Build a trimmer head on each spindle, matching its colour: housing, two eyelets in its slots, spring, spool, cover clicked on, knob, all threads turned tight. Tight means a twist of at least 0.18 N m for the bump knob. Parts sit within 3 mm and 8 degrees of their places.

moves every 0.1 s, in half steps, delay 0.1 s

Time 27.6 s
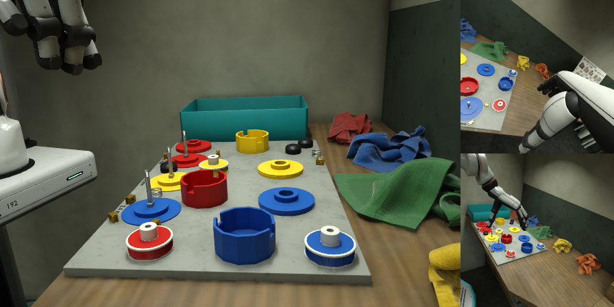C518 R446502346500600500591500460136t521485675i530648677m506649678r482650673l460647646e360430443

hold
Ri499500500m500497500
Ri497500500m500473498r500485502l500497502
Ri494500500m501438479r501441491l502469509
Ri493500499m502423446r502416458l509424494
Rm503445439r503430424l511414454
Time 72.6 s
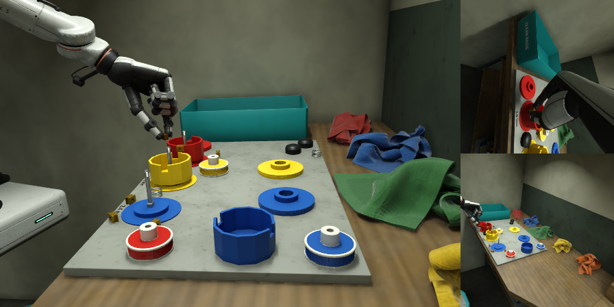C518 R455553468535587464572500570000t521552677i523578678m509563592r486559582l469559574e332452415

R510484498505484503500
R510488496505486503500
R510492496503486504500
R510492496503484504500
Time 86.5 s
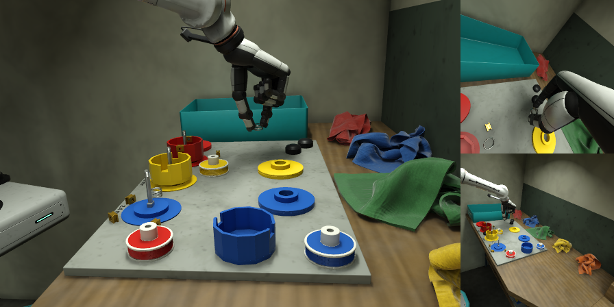C518 R511547458502600501584498555008t521544677i522584678m510563592r486560582l469558574e387460427

R403482503
R401482503
R401484503
R403488503
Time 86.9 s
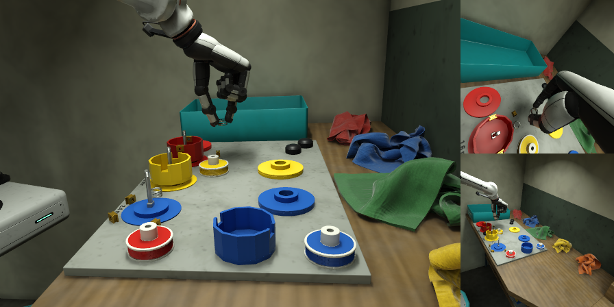C518 R487543458502600501584498555008t521544677i522584678m510563592r486560582l469558574e362452426

R415494503
R427498501
R445502500
R464504502
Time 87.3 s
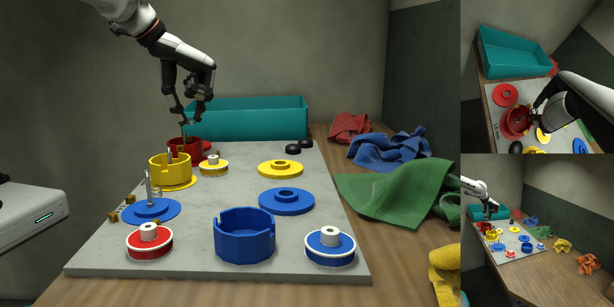C518 R473543459502600501584498555008t521544677i522584678m510563592r486560582l469558574e350451425

R482506501
R494504499
hold
hold
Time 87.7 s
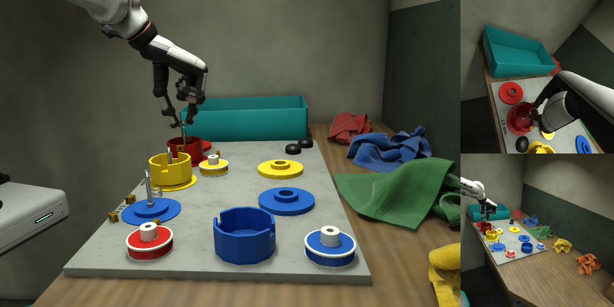C518 R469544459501600500584499555008t521544677i522584678m510563592r486560582l469558574e346451424

hold
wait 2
R498500498
hold
R500500500
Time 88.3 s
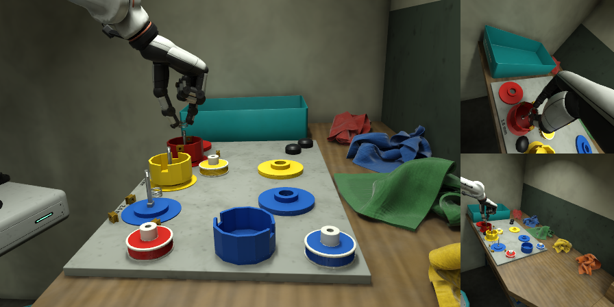C518 R469544459500600500584499555008t521544677i522584678m510563592r486560582l469558574e346451424

hold
hold
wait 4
R498504498
R498512498
